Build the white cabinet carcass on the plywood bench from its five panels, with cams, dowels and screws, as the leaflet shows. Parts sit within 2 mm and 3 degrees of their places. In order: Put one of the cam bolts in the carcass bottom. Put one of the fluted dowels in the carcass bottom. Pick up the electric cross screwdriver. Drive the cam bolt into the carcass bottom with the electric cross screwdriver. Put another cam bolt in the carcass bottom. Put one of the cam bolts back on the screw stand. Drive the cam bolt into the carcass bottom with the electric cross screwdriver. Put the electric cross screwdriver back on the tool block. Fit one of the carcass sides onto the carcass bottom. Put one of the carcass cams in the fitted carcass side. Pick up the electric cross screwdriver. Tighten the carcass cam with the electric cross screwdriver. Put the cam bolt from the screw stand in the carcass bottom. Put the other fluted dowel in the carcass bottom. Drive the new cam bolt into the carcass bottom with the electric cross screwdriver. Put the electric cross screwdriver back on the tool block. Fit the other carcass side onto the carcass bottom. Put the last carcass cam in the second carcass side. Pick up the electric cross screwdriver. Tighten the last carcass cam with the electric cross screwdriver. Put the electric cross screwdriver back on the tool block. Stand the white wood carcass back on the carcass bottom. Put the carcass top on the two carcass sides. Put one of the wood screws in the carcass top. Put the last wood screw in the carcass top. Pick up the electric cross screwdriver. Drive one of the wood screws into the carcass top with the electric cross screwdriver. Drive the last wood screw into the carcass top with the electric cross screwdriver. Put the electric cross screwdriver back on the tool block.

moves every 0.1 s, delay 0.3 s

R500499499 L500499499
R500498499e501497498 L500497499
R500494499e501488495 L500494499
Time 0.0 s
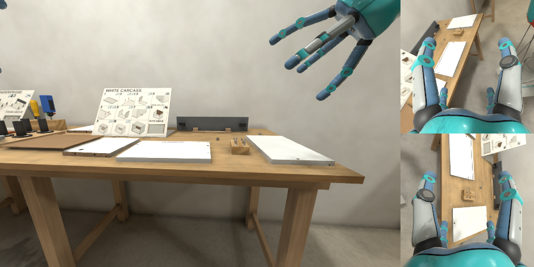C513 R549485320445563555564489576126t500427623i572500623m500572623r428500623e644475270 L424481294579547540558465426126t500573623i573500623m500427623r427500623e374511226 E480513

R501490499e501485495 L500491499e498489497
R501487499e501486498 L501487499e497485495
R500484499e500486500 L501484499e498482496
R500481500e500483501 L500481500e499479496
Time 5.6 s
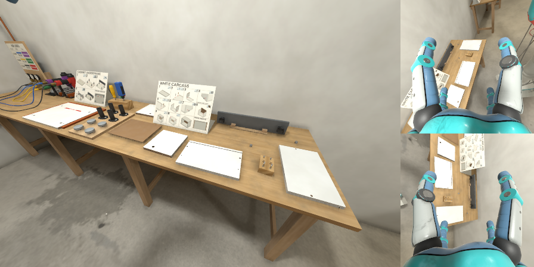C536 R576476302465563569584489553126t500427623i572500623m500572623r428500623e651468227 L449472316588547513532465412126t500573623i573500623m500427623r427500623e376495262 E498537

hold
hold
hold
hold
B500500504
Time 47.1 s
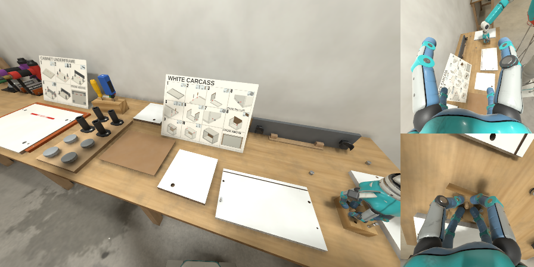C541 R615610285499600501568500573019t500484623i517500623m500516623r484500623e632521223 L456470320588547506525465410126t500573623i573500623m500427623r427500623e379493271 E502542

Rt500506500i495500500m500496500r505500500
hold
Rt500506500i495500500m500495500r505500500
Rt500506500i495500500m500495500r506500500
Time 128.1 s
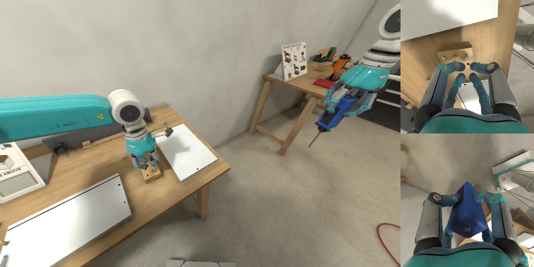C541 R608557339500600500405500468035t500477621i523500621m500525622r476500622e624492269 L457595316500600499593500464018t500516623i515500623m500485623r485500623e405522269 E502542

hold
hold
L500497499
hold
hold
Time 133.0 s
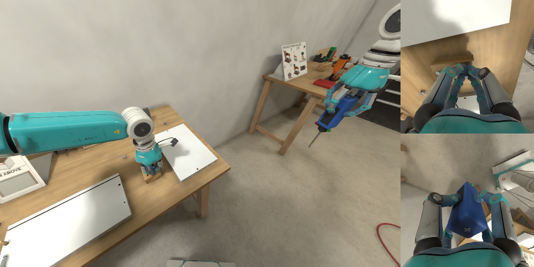C541 R608557339500600500405500468035t500477621i523500621m500525622r476500622e624492269 L460607317500600500594500465003t500506625i508500625m500490624r491500624e413526269 E502542

Rm501451452 Li488500492
Rm501451452 Li489500493
Rm501451452 Lt500492496i490500494
Rm501451452
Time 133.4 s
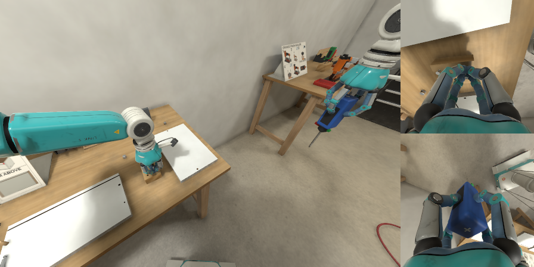C541 R608557339500600500405500468035t500477621i523500621m500525622r476500622e624492269 L460608317500600500594501465001t500505623i506500623m500490624r492500623e413526269 E502542

Rm501451452 Lt500494497i492500496m500510495r509500495
Rm501451452 Lt500498499i497500499m500503499r503500499
Rm501451452 Lt500501500i501500500m500499500r499500500
Rm501451452 Lt500502500i502500500m500498500r498500500
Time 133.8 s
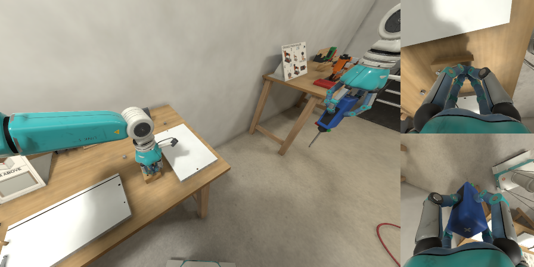C541 R608557339500600500405500468035t500477621i523500621m500525622r476500622e624492269 L460608317500600500594501465001t500505623i506500623m500490624r492500623e413526269 E502542

Rm501451452 Lt500503499i503500499m500497499r497500499
Rm501451452 Lt500504499i504500499m500496499r496500499
Rm501451452 Lt500508500i506500500m500494500r493500500
Rm501451453r548499454 Lm500497500r496500500
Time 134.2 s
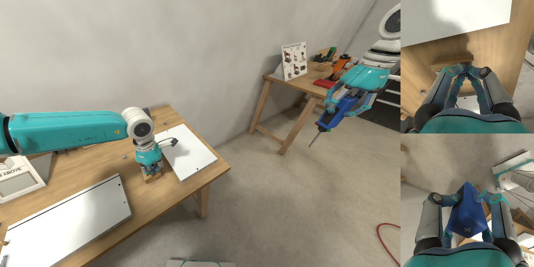C541 R608557339500600500405500468035t500477621i523500621m500525622r476500622e624492269 L460608317500600500594501465005t500507624i508500623m500488624r490500623e413526269 E502542

Rm501451453r548499454 Lm500499500
Rm501451453r548499454 Li502500500
Rm501451453r548499454
Rm501451453r548499454 Li501500500
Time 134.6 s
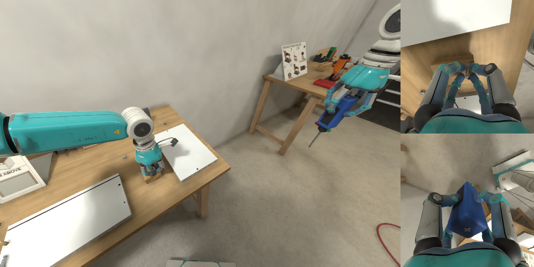C541 R608557339500600500405500468035t500477621i523500621m500525622r476500622e624492269 L460608317500600500594501465017t500514623i513500623m500484623r485500623e413526269 E502542

Rm501451453r548499454
Rm501451453r548499454
Rm501451453r548499454
Rm501451453r548499454
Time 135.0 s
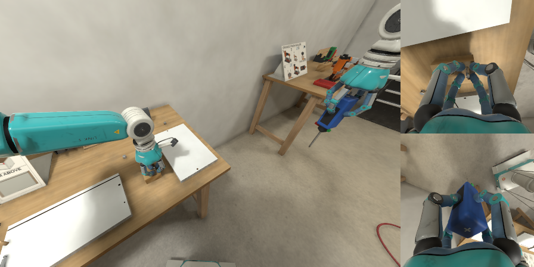C541 R608557339500600500405500468035t500477621i523500621m500525622r476500622e624492269 L460608317500600500594501465017t500515623i515500623m500484623r485500623e413526269 E502542

Ri453499449m501451453r548499454 L499499499
Ri453499449m501451453r548499454 L498499499
Ri453499449m501451453r548499454 L497499499
Ri453499449m501451453r548499454
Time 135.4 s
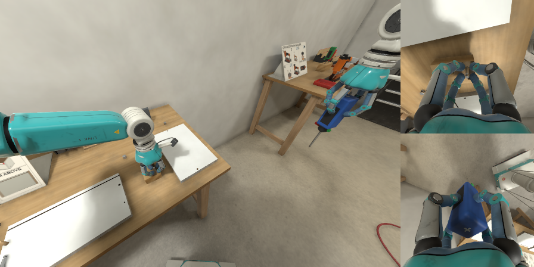C541 R608557339500600500405500468035t500477621i523500621m500525622r476500622e624492269 L460608317500600500594501465017t500515623i515500623m500484623r485500623e413526269 E502542

Ri453499449m501451453r548499454
Ri453499449m501451453r548499454 L500498499
Ri453499449m501451453r548499454 Lt500498500i499500501m500502500r501500501
Ri453499449m501451453r548499454 Lt500494500i495500501m500505500r504500501
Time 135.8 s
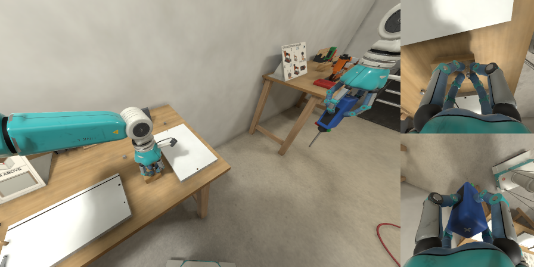C541 R608557339500600500405500468035t500477621i523500621m500525622r476500622e624492269 L459608317500600500594501465017t500515623i515500623m500484623r485500623e412526269 E502542

Ri453499449m501451453r548499454 Li495500500m500505500
Ri453499449m501451453r548499454 Lt500494500i493500500m500506500r506500500
Ri453499449m501451453r548499454 Lt500494499i493500499m500506499r507500499
Ri453499449m501451453r548499454 Lt500494499i494500499m500506499r507500499
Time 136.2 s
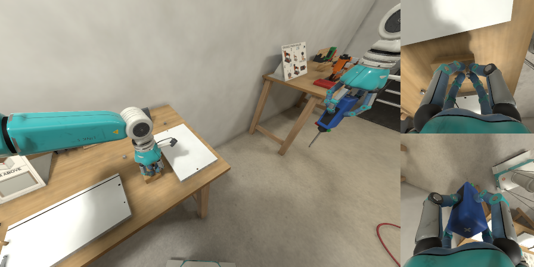C541 R608557339500600500405500468035t500477621i523500621m500525622r476500622e624492269 L459608317500600500594501465012t500512624i513500624m500487623r486500624e412526269 E502542

Ri453499449m501451453r548499454 Lt500499499m500501499r506500499
Ri453499449m501451453r548499454 Lt500497498i494500497m500505497r505500497
Ri453499449m501451453r548499454 Lt500494496i489500494m500510494r509500494
Ri453499449m501451453r548499454 Lt500492495i487500492m500513493r511500492
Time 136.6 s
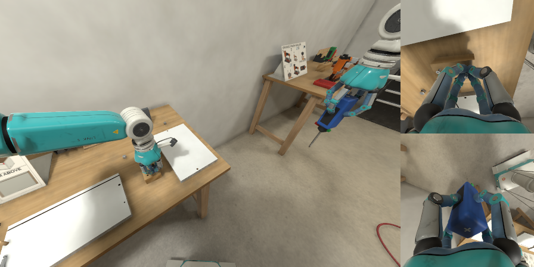C541 R608557339500600500405500468035t500477621i523500621m500525622r476500622e624492269 L459608318500600500594501465003t500507624i508500624m500490624r492500624e412526269 E502542

Ri453499449m501451453r548499454 Lt500493496i488500493m500511494r510500494
Ri453499449m501451453r548499454
Ri453499449m501451453r548499454
Ri453499449m501451453r548499454
